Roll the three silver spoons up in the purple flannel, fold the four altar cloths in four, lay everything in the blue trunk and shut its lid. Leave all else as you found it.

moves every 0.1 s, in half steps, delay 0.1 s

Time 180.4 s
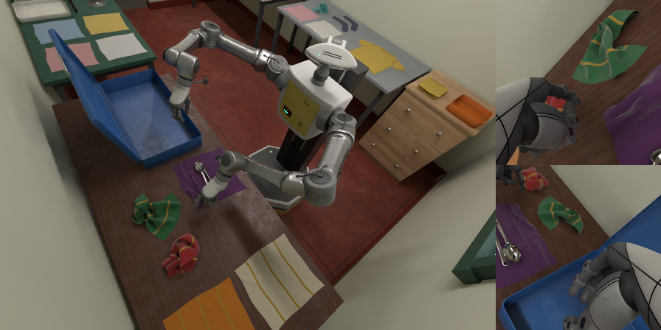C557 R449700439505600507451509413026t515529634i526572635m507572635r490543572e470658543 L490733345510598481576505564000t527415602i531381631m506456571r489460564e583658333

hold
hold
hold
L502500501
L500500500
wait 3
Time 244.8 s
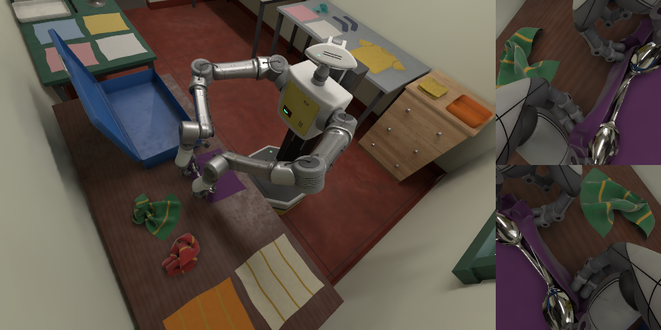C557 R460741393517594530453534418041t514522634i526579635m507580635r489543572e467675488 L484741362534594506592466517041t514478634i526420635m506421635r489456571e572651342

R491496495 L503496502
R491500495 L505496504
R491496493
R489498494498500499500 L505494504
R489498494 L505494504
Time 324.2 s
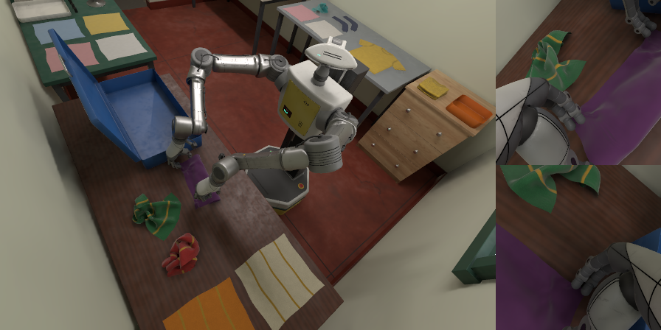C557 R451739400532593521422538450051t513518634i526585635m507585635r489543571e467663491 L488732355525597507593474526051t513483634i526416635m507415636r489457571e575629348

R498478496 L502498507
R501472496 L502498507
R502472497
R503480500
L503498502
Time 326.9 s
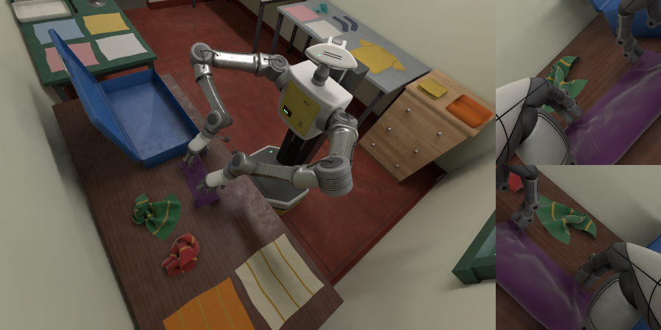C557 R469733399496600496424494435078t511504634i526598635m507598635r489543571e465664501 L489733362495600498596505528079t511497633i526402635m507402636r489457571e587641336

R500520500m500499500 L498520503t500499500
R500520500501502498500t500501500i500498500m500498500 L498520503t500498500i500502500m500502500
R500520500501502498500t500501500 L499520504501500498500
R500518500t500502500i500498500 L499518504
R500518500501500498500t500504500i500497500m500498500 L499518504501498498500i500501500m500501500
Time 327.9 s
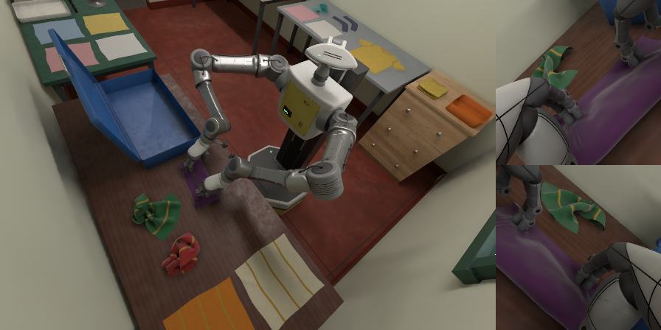C557 R469744398499600499423498436071t512507634i526595635m507595635r489543571e465671499 L488744363498600500595501530071t511493634i526405635m507405636r489457571e582648336

hold
R502498501
Rt500502500i500498500m500498500 Lt500497500i500502500m500502500
Rt500503500 Lt500496500
Rt500508500i500495500m500496499r500501498 Lt500492500i500504500m500504499r500499498
Rt500501500i500499500m500499500r500500501 Lt500499500i500501500m500501499r500499500
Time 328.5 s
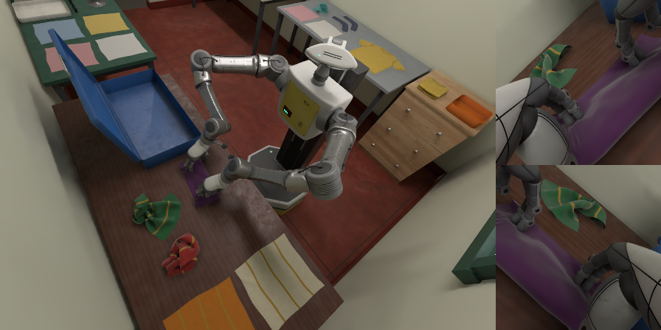C557 R469744398499600499423499436067t512509634i526593635m507593635r489543571e465671499 L488744363498600500595501530067t512490634i526407635m507407636r489457571e582648336

Rt500501500i500498500m500499500r500500501 Lt500499500i500502500m500501500r500500501
Rt500501500i500498500m500499500 Li500502500m500502500
Rt500507500i500496500m500496500r500500498 Lt500498500m500501500
Rt500502500m500497500r501500500 Lt500499500i500501500
Rt500501500i500499500m500499500r500500501 Lt500495500i500502500m500502500r500500499
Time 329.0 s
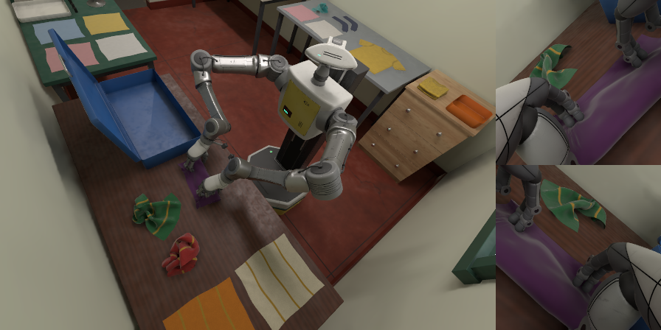C557 R469744398499600499423499436057t513515634i526588635m507589635r490543571e465671499 L488744363498600500595501530060t513486634i526410635m507410635r489457572e582648336

Ri500499500m500498500r500500501 Lt500499500m500501500r500500499
Lt500499500i500501500
Lt500495500i500503500m500503500r500500499
Rt500501500i500498500m500499500 Lt500491500i500505500m500504500r500500497
Ri500499500 Lt500491500m500504500r500500497
Rt500506500i500497500m500497500r500500498 Lt500493500i500505500m500505500r500500497
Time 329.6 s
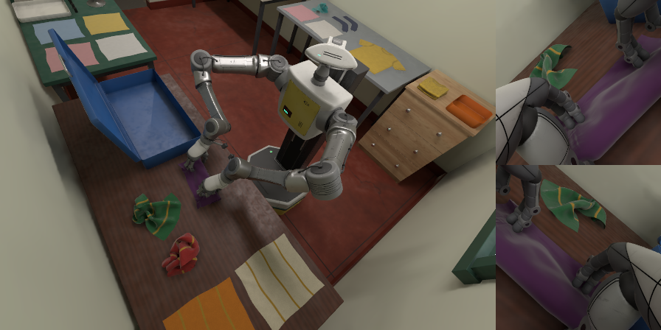C557 R469744398499600499423499436055t513515634i526586635m507587635r489543571e465671499 L488744363498600500595501530047t514478634i526415635m507414635r489457568e582648336

Rt500501500i500500501m500500501r500501500 Li500504500m500504500r500500497
Rt500504500i500497500m500498500r500500499 Lt500495499i500505499m500505499r500500497
Rt500508499i500495499m500495499r500500497 Li500504500m500503500r500500497
Rt500508499r500500497 Lt500496499i500504500m500503500r500499498
Rt500507499i500495500m500495499r500500497 Lt500496499m500503500r500499498
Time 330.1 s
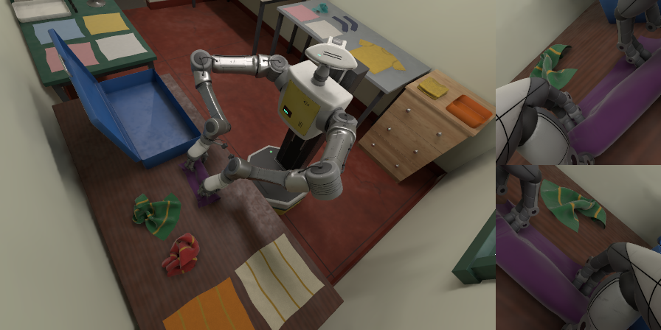C557 R469744398499600499423499436042t514524633i526582635m507582635r489544568e465671499 L488744363498600500595501530037t515473633i526420635m507420635r489456564e582648336

Rt500505499i500496500m500496500r500500497 Lt500495500i499504500m500503500
Rt500505499i499495500 Lt500495499i499504499m500503499r500499498
Rt500506499m500498500r500501497 Lt500495499i500505499
Rt500506500i499494500m500498500r500501497 Lt500495499i500505499m500503500r500499498
Rt500506499r500501497 Lt500496500r500499499
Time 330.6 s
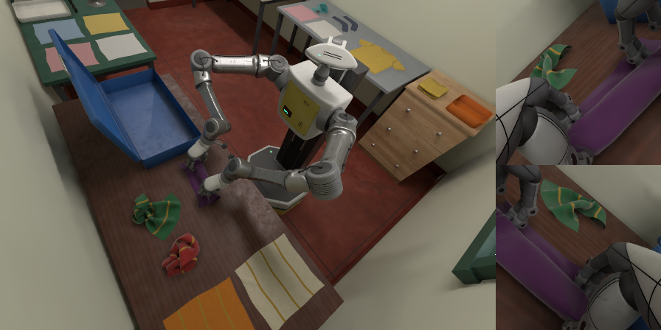C557 R469744398499600499423499436037t515525633i525580635m507578635r489545564e465671499 L488744363498600500595501530028t516469633i526424635m507424634r489455561e582648336

Rt500506499i500494499m500497499r500501497 Lt500497500
Rt500507499m500497499 Lt500497500i500504500m500502500
Rt500507499r500501499 Lt500496500
Rt500507499m500498500r500501499 Lm500502500
Rt500507499i499495499m500498500 Lt500495499i499505499m500502500r500499499
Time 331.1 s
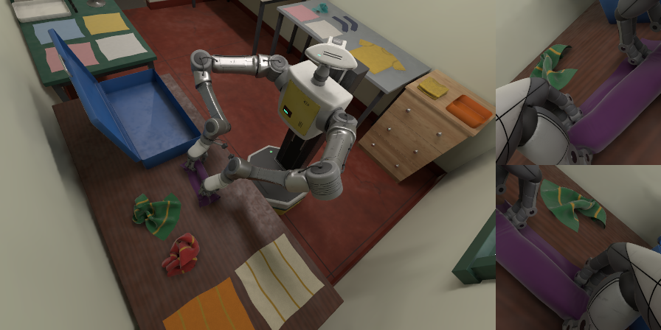C557 R469744398499600499423499436035t515526634i526579635m507576634r489546561e465671499 L488743363498600500595502530024t516467633i526425635m507427634r489454561e582648336

Rt500507499 Lt500495499m500503500
Rt500507499m500498500 Lt500495499i499506499
Rt500508499i500495500 Lt500495499
Rt500508499 Lt500495499
Rt500508498i500494499m500498499 Lt500495499i500506499m500501500
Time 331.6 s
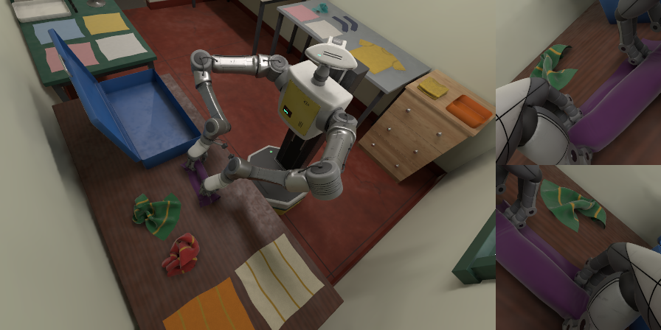C557 R469744398499600499423499436034t515526634i526578636m507575635r489546560e465671499 L488743364498600500595501530022t516466633i525426635m507430634r489453560e582648336

Rt500508498i499493499m500497499 Lt500495499
Rt500508498 Lt500494499
Rt500508499 Lt500494499i499506499m500501500
R502496501t500508499 Lt500494499
R502490501t501508499 L502494501t500494498i499507499m500502499e492492507
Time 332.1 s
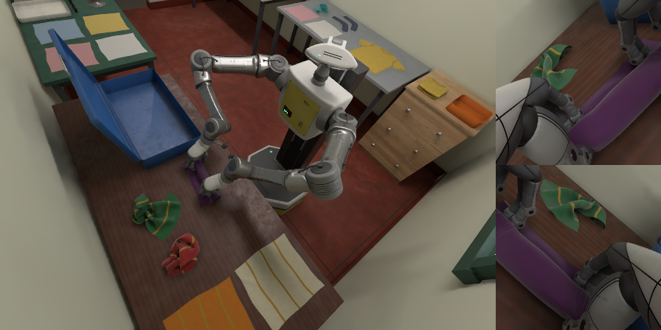C557 R469743398499600499423499436034t515526634i526577636m507574634r489546560e465671499 L488743364498600500595501530020t516465634i526427635m507431634r489453560e582648336

R502482501t501509498 L502486501
R502478501t501509498 L503480502t500496499i500506499
R502478501t501509498 L503476502498500499500
R503476502502500497500t500508499e501478498 L503476502501500496500t499498500
R506476502503500492500t500507499e501474498 L505478504503500492500t499498500
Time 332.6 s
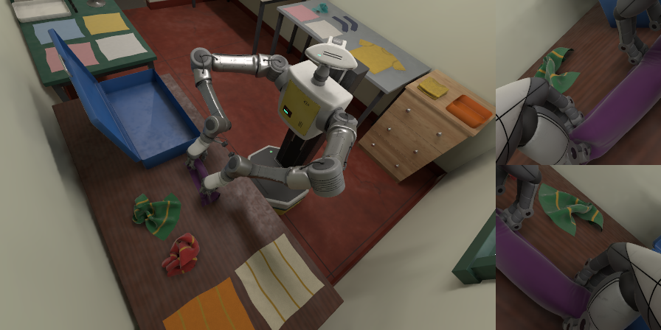C557 R469739398500600500423500436030t515528634i526577636m507573634r489546560e465667499 L488739364500600501595500530010t517460632i525434634m507433634r489453560e582643337

R508478503506500489500t500507499m500499500 L506478502506500489500t499498500i500502500m500501501
R508478503507498488500t500507499i499494499m500498500 L505476504506500489500t499498500
R506480505507500488500t500507499 L508480503506500487500t499498500m500502500
R508480503506500489500t500507498i500493499 L509482505506500487500t500498500i500502500m500503500
R508480503506500489500t500507498m500499500 L508482506506500489500t499498499m500503499
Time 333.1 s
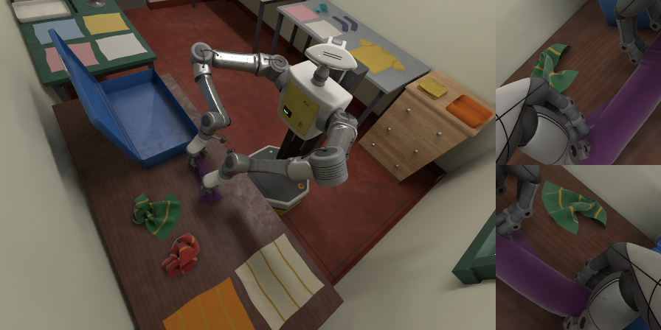C557 R471734399510599505423511437028t515529634i526576636m507571634r489546560e465661499 L490734365510599506595488530005t517457633i525436635m507435634r489453560e581633342

R509482505507500488500t500507498m500499500 L509482505506500489500t499498500i500502500
R508486506505500491500t500507499i499493499 L508484503505500491500t499504502i500500501m500500501r500504512
R505490504t500507499 Lt499502502i500502501m500502502
R503496502501500498500t500507499 Lt500500501i500503500r500502509
Rt500508498m500499500 Lt500497500i500505500m500504500
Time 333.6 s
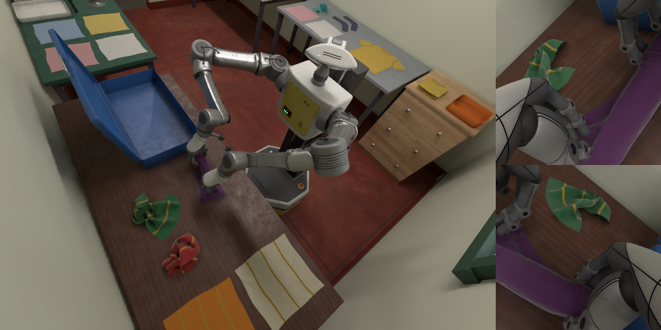C557 R472732400516598508424518437028t515529634i526576636m507571634r489546560e466658499 L491732365516598510594482530004t517458634i525438635m507438636r489457571e580629345

Rt501508498i499492499 Lt501496500i500505500m500505500
Rt501508498 Li500505500m500505500
Rt500508498m500499500 Li500504500m500505500
Rt500508498 Lt500497499i499503499m500502499r500500499
Rt501508498 Lt501492497i499505498m500503498r500500497
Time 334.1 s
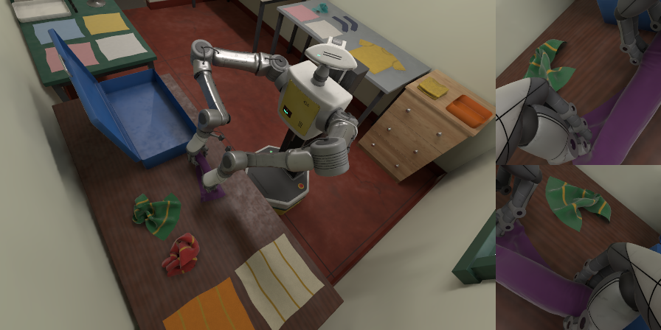C557 R472732400517598509424518437027t515530634i526576636m507570634r489546560e466658499 L491732365516598509594482530000t518455634i526444636m507444635r489457571e580629345

Rt501508498 Lt501492497r500500497
Rt501508498i499492498 Lt500496499i500503499m500501499r500500497
Rt501508498 L506498505496498505500t500499500i499501500m500499500
Rt501508498 L510498513492498514500t499502500i500498500m500497501r500500501
Rt501508499 L512500517490496520500t499504500i500496500m500496501r500500503
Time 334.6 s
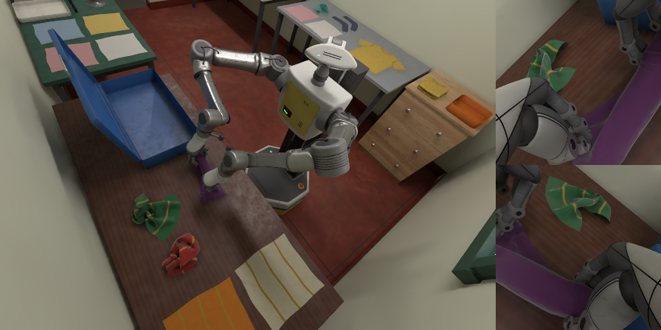C557 R472732400517598509424518437027t515529634i526576636m507569634r489546560e466658499 L492731366512599506594487531000t518455634i526443636m507443635r489457568e581630344

Rt501508499 L512500517490496520500t499506501i500495500m500495501r500500504
Rt501508499 L510502513490498515500t499504500i500497500m500497500
Rt501509498m500499500 L509502512493498512500t500503500i500498500
Rt501509498i499492499 L507502511497498508500t500503500i500498500m500498500
Rt501509498 L505502509t499506500i500494500m500494500
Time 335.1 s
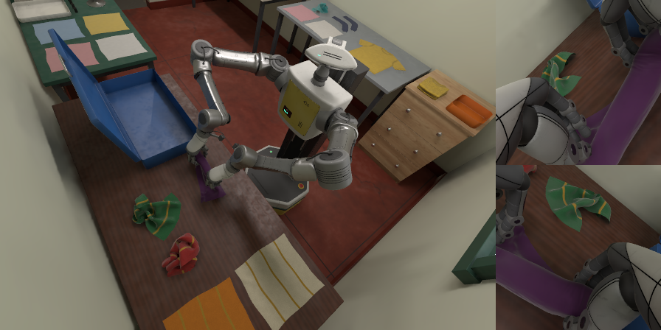C557 R472732400517598509424518437026t515530634i526576636m507569634r489546560e466658499 L493732369499600499594501534006t517461634i526438636m507439635r489457571e585637338

Rt501509498 L505506509t499508500i500491500m500491500
Rt501509498i499491498m500499500 L504510508t498510500i500490500m500489500
Rt501509498 L504512508t498511500i500489500m500489500
Rt501509498 L503512505t498511500i500489500m500489500
Rt501509498 L503512505t498511500i500489500m500489500e492510501
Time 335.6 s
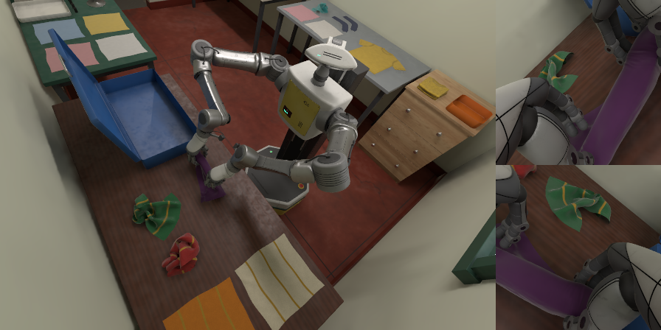C557 R472732400517598509424518437026t515530634i527576636m507568634r489546560e466658499 L494735371499600499594501534036t514475634i526423636m507423635r489457571e584639338

Rt501509498 L503512502t498511500i500489500m500489500e492510501
Rt501509498 L502512501t498511500i500489500m500489500e493512499
Rt501509498 L502512501e494514498
Rt501509498 L502512501e494514498
Rt501509498 L502510501e494512498
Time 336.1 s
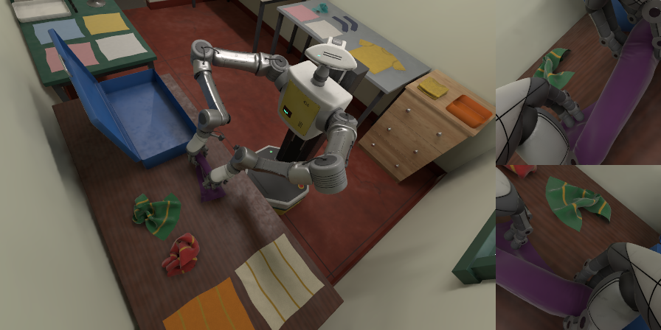C557 R472732400517598509424518437026t515530634i527575636m507568634r489546560e466658499 L494739371499600499594501534064t512489634i526409636m507409635r489457571e583642338

Rt501509498 L502510501e493512499
Rt501509498 L502512501e493514499
Rt501509498 L502512501e494516498
Rt501509498 L502512501e494514498
Rt501509498 L502512501e493514499
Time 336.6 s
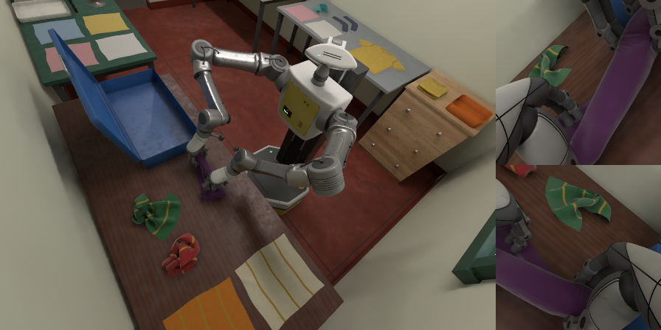C557 R472732400517598509424518437026t515530634i527575636m507568634r489546560e466658499 L494742371499600499594501534064t512489634i526409636m507408635r489457571e582644337

Rt501509498 L502512501e497512498
Rt501509498 L502508501e496512499
Rt501509498 Le498506499
Rt501509498
Rt501509498
Rt501509498
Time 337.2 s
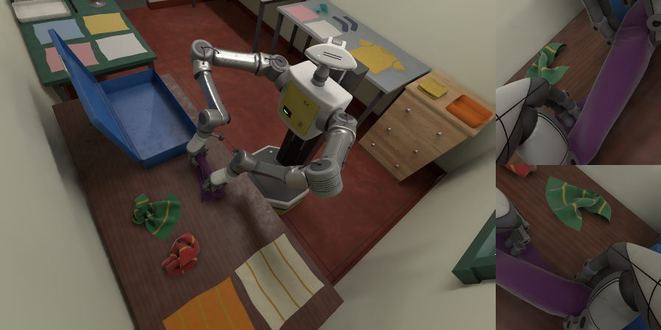C557 R472732400517598509424518437026t515530634i527575636m507568634r489546560e466658499 L494744371499600500594501534064t512489634i526409636m507408635r489457571e581646337

Rt501509498
Rt501509498
Rt501509498
Rt501509498 L500500500
Rt501509498
Rt501509498
Rt501509498
Rt501509498
Rt501509498
Rt501509498
Rt501509498 Lt500499500i500501500m500502500
Rt501509498 Lt500498500m500501500
Rt501509498 Lt500494500i500503500m500503500r500500498
Rt501509498 Lt500498500i500502500m500502500r499500500
Rt501509498 Lt500497500i500502500m500503500r500500499
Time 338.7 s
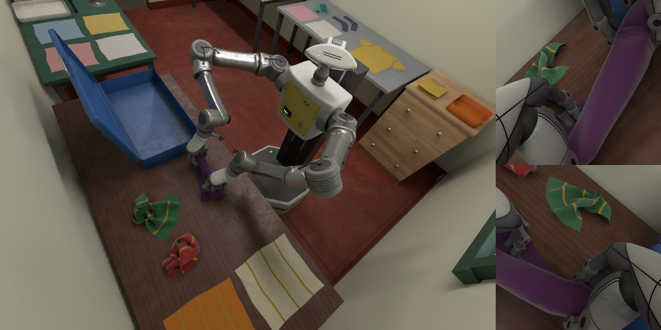C557 R472732400517598509424518437026t515530634i527575636m507568634r489546560e466658499 L494744371499600499594501534058t513486634i526411636m507412635r489457571e581646337

Rt501509498 Lt500501500m500501500r500500501
Rt501509498 Lt500500499i500502500m500501500
Rt501509498 Lt500499500i500501500m500501500
Rt501509498 Lt500494499i500503499m500503499r500500499
Rt501509498 Lt500499500i500501500m500501500r501500500
Rt501509498 Lt500495500i500503500m500503500r500500499
Rt501509498 Lt500500501i500501500m500501500r500500501
Rt501509498 Lt500499500
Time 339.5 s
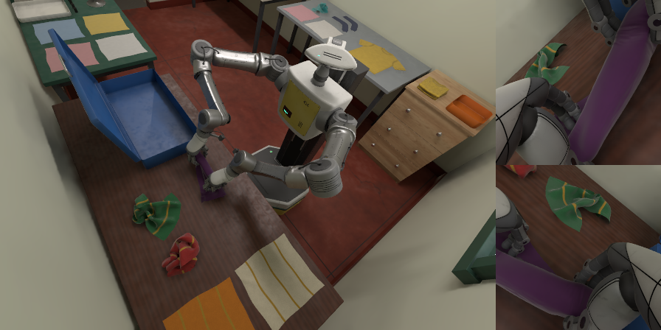C557 R472732400517598509424518437026t515530634i527575636m507568634r489546560e466658499 L494744371499600499594501534050t513481634i526415635m507415635r489457571e581646337

Rt501509498 Lt500495499i500503500m500503500r500500499
Rt501509498 Lt501490499i499505500m500505500r500500497
Rt501509498 Lt501489498i499506499m500506499
Rt501509498 Lt500491498i500506499m500505499r500500497
Rt501509498 Lt500493499i500506500m500504500r500500497
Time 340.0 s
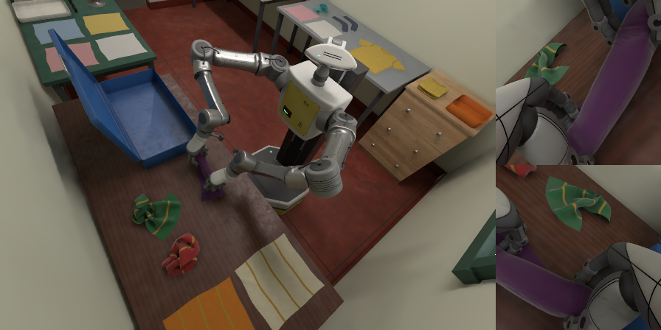C557 R472732400517598509424518437026t515530634i527575636m507568634r489546560e466658499 L494744371499600499594502534034t515472633i525420635m507422634r489457568e581646337

Rt501509498 Lt500496500m500503500r500500497
Rt501509498 Lt500495500i500504500m500503500r500500497
Rt501509498 Lt500495499i500505499m500504499r500499497
Rt501509498 Lt500494499i500505499m500504499r500499497
Rt501509498 Lt500495499i500505499r500499497
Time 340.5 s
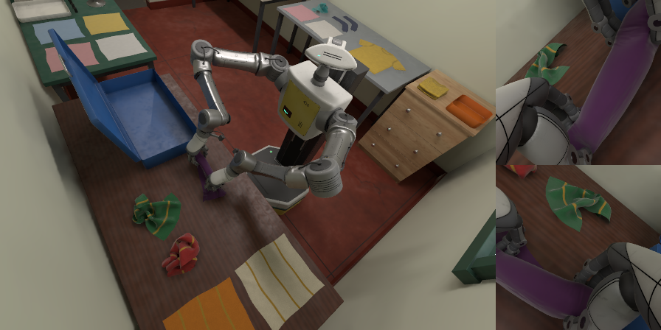C557 R472732400517598509424518437025t515530634i527575636m507568634r489546560e466658499 L494744371499600499594502534023t516466632i525426635m507427634r489456563e581646337

Rt501509498 Lt499496499m500503500r500499498
Rt501509498 Lt499496499i499504500
Rt501509498 Lt499496499i499504500m500502500r500498499
Rt501509498 Lt499496500i499504500m500502500
Rt501509498 Lt499500501i500503500m500500501
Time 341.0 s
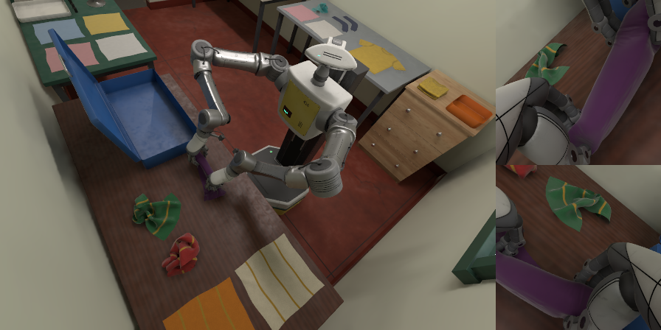C557 R472732400517598509424518437025t515530634i527575636m507568634r489546560e466658499 L493744371499600499594502534016t517462632i525428635m507431633r489453561e581646337

Rt501509498 Lt499498500i500504499m500501500r500500501
Rt501509498 Lt500496499i500505499m500502500
Rt501509498 Lt500495498i500506499m500504499
Rt501509498 Lt500495499r500500499
Rt501509498 Lt500495499
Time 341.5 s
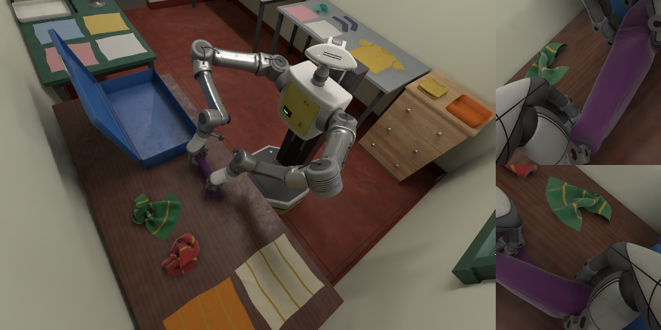C557 R472732400517598509424518437025t515530634i527575636m507568634r489546560e466659499 L494744371499600499594502534013t517461632i526430635m507434633r489453561e581646337

Rt501509498 Lt500495499
Rt501509498 Lt500495499i499506499m500501500
Rt501509498 Lt500495499
Rt501509498 Lt500495499m500502500
Rt501508498 Lt500495498i499507498
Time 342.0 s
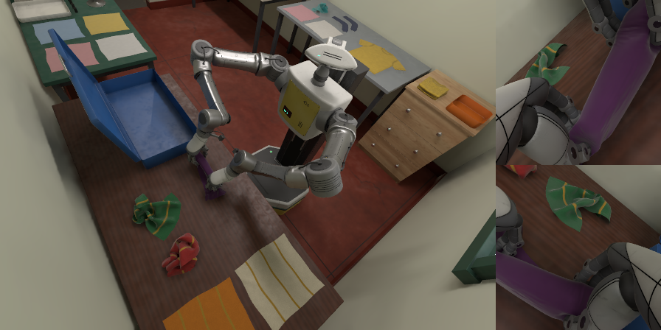C557 R472732400517598509424518437024t515531634i527575636m507568634r489546560e466659499 L494744371499600499594502534011t517460633i525431635m507435633r489453560e581646337

Rt501508498 Lt500495498m500502500
Rt501508498 Lt500495499
Rt501508499 Lt500495499
Lt500495499
Rt501508498 Lt500494499i500507499
